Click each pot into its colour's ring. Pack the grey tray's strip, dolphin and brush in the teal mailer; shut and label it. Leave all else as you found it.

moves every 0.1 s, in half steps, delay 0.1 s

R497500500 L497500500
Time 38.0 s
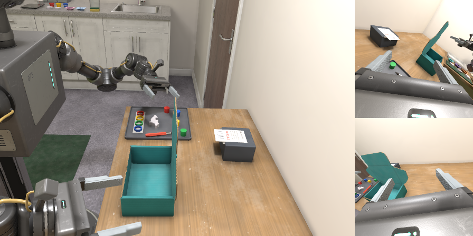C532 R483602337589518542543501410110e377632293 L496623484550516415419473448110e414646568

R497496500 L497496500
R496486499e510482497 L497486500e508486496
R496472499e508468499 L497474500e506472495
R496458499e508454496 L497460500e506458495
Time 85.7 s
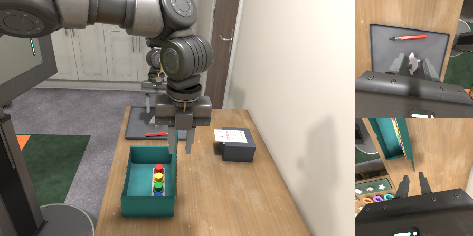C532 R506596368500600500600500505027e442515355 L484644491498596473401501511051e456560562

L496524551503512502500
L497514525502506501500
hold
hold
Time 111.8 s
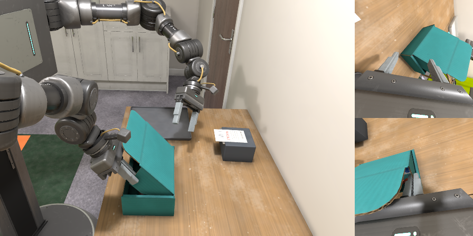C532 R479630378558581501500502400002e436544322 L513629434473561425433432469092e478559518

L492506394467532509500
L478504392475524507500
L465502390
L456502396
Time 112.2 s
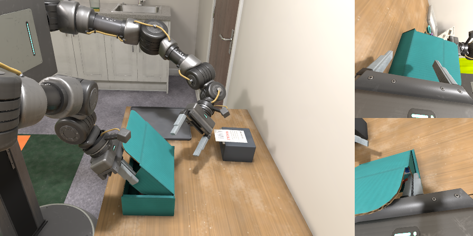C532 R479630378558581501500502400002e436544323 L511630411453542422434425498107e478570492

L455506414
L458512438
L463520469
L471520489
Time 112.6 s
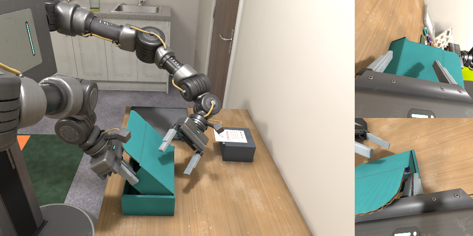C532 R479630378559581502500502400002e436544323 L502631394454543422434425498107e477572486

L483512500
hold
hold
hold
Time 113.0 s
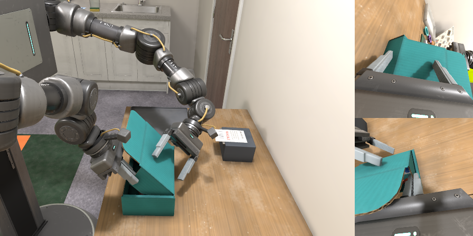C532 R479630378559581501500502400002e436544322 L500633394454542422434425498107e477573488

R498504499502500501524
hold
hold
R497502500499500502500
L496500502
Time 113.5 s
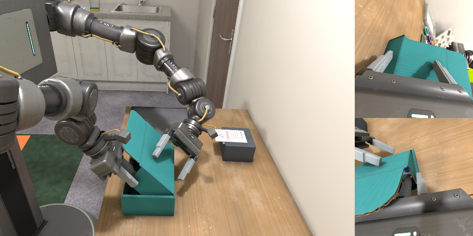C532 R479631378558581502500503400026e436544322 L500633394454542422434425498107e477573488

hold
R492492501
R481476496
R468462483502500501500
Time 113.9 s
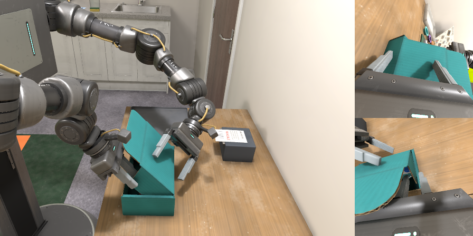C532 R478629378558582502500502400026e436542322 L500633394454542422434425498107e477573488

R460458462504502501500
R457466457515504503503
R461480472535506510500
R468486490550508516500
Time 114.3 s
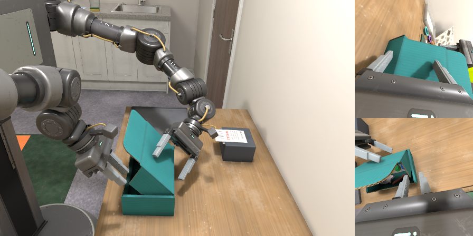C532 R471622371556582507498510401029e423540307 L500633394454542422434425498107e477573488

R470488498557508516500e393542405
R469484503557508516500e393546420
R470484504557508516500e403548436
R476482503557510516500e414542452
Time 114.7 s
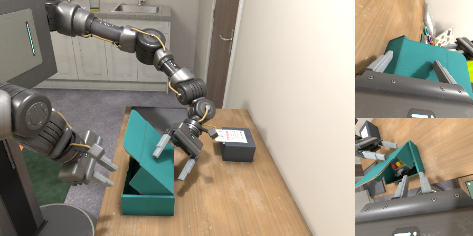C532 R465619370548580537488547413029e401548289 L500633394454542422434425498107e477573488

R489482502558510514500
R499482502556508518500
R506484502553504525500
R509486504550500530500
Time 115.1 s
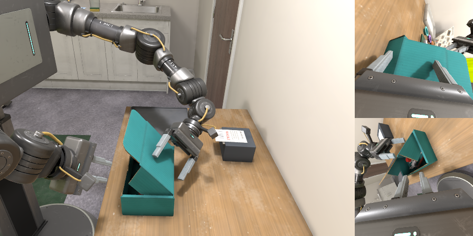C532 R463615370542565563475575439029e388555284 L500633394454542422434425498107e477573487

R511488505546496535500
R511490505544494538500
R512488504543492540500
R517486504543492540500
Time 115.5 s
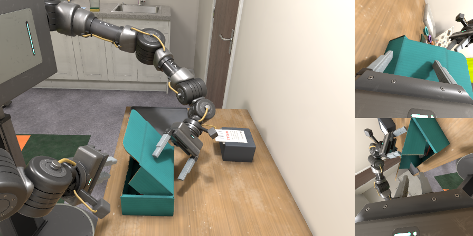C532 R466612371524549584455582465029e392559285 L500633394454542422434425498107e477573488

R519486504544492538500
R522486503544492538500
R528484502542494537500
R528486502539494535500
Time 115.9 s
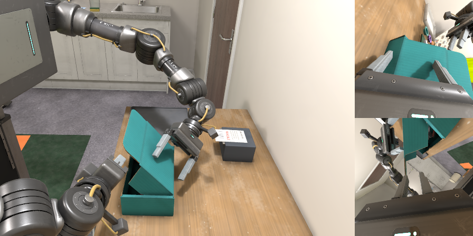C532 R471609371508525596434574487029e400568290 L500633394454542422434425498107e477573488

R522490501530494526500
R512492501518496515500
R503496502510500507500
R496498502503500502500
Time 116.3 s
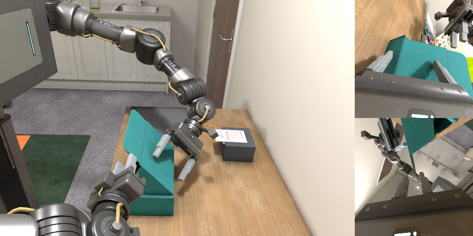C532 R476606371502507600422563497029e404575294 L500633394454542422434425498107e477573488

hold
R497500500
R499504509498502499500
R497506525500504497500
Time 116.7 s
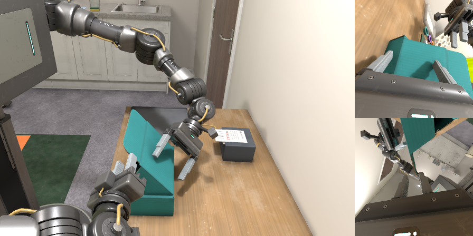C532 R475606371502507600422563498029e404575294 L500633394454542422434425498107e477573487

R495506538501504496500
R494504543
R497504542
R500504539498500499500
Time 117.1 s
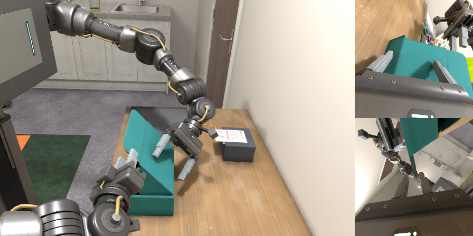C532 R475607379505506600423564499029e404578295 L500633394454542422434425498107e477573487

R499502529e522500513
hold
R497500505
hold
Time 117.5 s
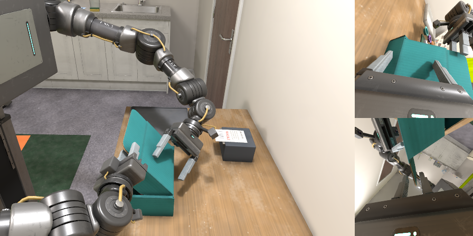C532 R476608383504507600424565499029e406578296 L500633394454542422434425498107e477573488

R497502500500500500496
hold
hold
R496500502500500500496
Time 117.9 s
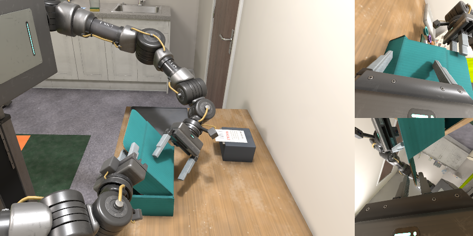C532 R475608383504507600424564499025e406578296 L500633394454542422434425498107e477573488

hold
R497500500500502500496
hold
R497502500500500500496
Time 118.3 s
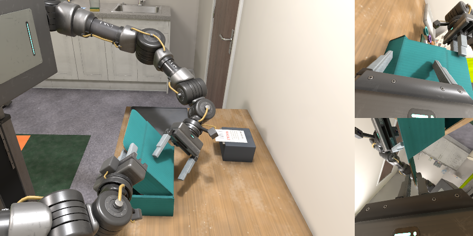C532 R475608383505507600423564499017e405578296 L500633394454542422434425498107e477573488

hold
R497500500500500500497
hold
R497500500500500500497
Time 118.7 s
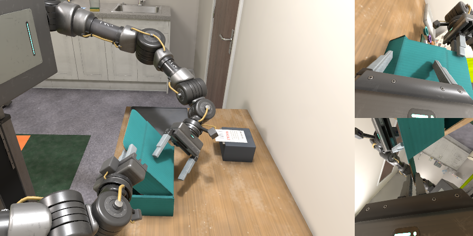C532 R475608383505507600423564499010e405578296 L500633394454542422434425498107e477573488

hold
R496500502500500500497
hold
R497500500
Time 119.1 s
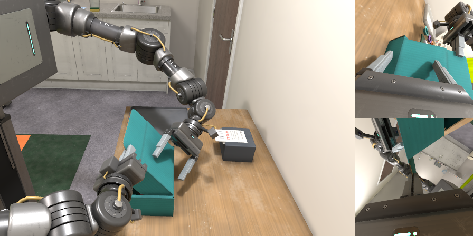C532 R475608383505507600423564499002e405578296 L500633394454542422434425498107e477573488

hold
hold
R497500500501500498506
R497502500
R494504501501500488500 L496500499500502500500
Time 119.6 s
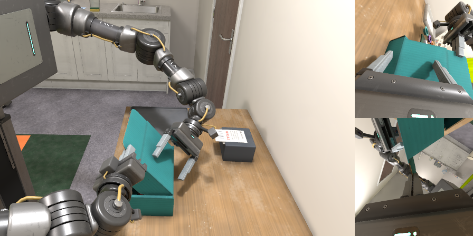C532 R475608383505507600424564499002e405578296 L500633394454542422434425498107e477573488

R490508500501500478500 L497500500500504500500
R487514501501500464500 L497502500
R483518500499500453500 L494502501
R483522500501500447500 L493502503
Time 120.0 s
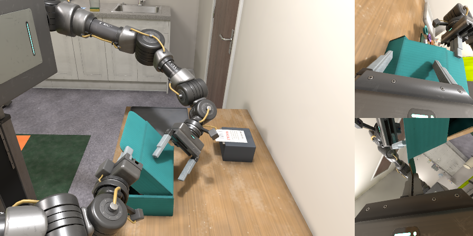C532 R473610383506505600441581499002e404579295 L500634393452542423434425499107e477573486

R484524501500500444500 L493502503
R487524501500500444500
R487524501500500444500 L493502500
R490524500500500444500 L492502501
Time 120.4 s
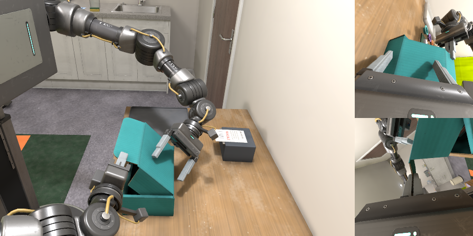C532 R470615383508502600477597500002e402581295 L499634394452542423434425499107e477573486

R492524501500500444500 L492504501
R494524501500500444500
R496526502500500444500 L493502503
R499526502500500444500 L493502503
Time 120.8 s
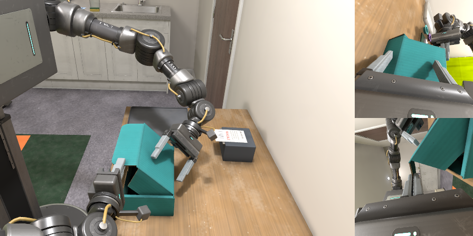C532 R470619383508499600516599500002e403583296 L499634394452542423434425499107e477574487

R502524501501500447500
R502524501499502446500 L494504501
R503522502499502446500 L493504500
R506522502502500445500
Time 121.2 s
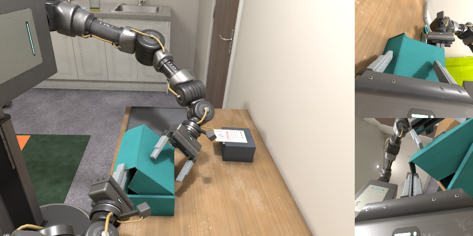C532 R470624383507496600553585500002e405586299 L498635394452542423434425499107e477574487

R506520502501500447500 L493502503
R506516502501500454500
R506512502501500464500 L493502503
R502508501499500480500
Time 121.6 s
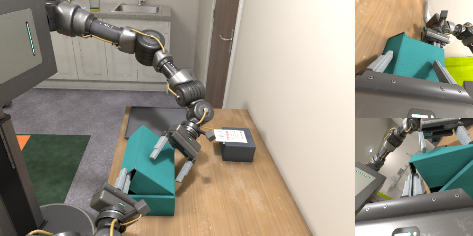C532 R472627383504493600578563501002e408589303 L498635394453542423434425499107e477574487

hold
R492500501499500512500 L494502501501502498500
R487496501499500529500 L493502500501502496500
R482494502501500544500 L492502501500500493500
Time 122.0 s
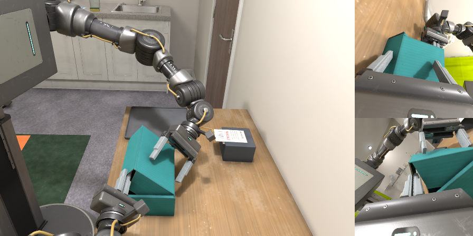C532 R471628383505494600573568500002e407588302 L498636393453543423433426499107e477574487

R480492501499500553500 L490502503500500493500
R480490501500500556500e491490489 L490504503500502493500
R483490500500500552500 L492504501502502494500
R488494499500500532500
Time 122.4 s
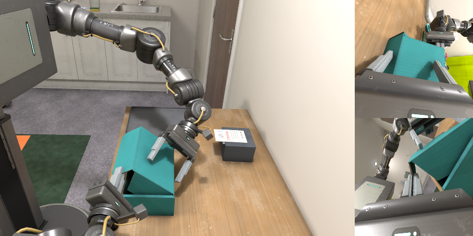C532 R468625383507497600542591500002e404586298 L497636394454546424429429500107e477572489

R494498501
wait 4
R499500502
hold
hold
R499500502500502500532
hold
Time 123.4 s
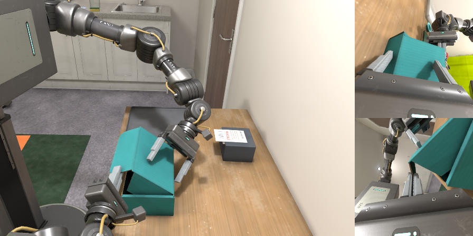C532 R467625383507497600537593500002e403585297 L497636394454546424429429499107e478572489

R499500502
hold
hold
hold
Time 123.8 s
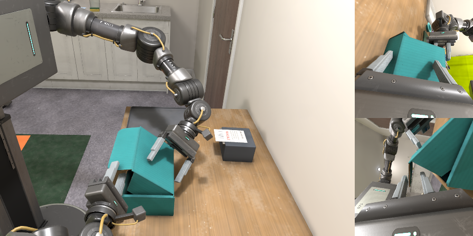C532 R467625383508497600537593500034e403585297 L497636394454546424429429499107e478572489

R496500492
R497502473
R494502459
R494502457
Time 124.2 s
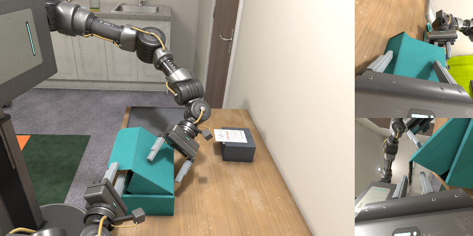C532 R467625380508497600537593500034e402585296 L497636394454546424429429499107e477572489

R495502465
R495502482
hold
hold
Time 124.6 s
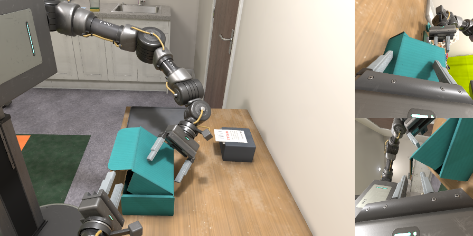C532 R467625374508497600537593500034e400584295 L497636394454546424429429499107e478572489

R495482507496502488466
R493462510493506475500
R488448516489510460500
R482448526484512450500
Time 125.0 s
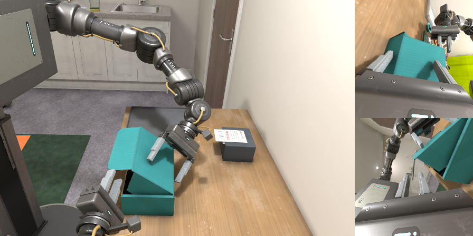C532 R466620375511499599548588495010e398578292 L497636394454546424429429499107e477572489

R470462542482512446500
R462482557479510446500
R461506563478510448500
R463524560479508451500
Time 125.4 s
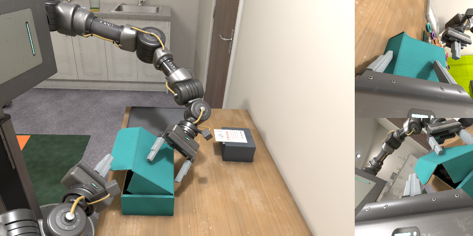C532 R460614385520507598576561480000e395572288 L497636394454546424429429499107e477572489

R476538544484506460500e518516513
R492544526489504470500
R506544512493502485500
R514540505
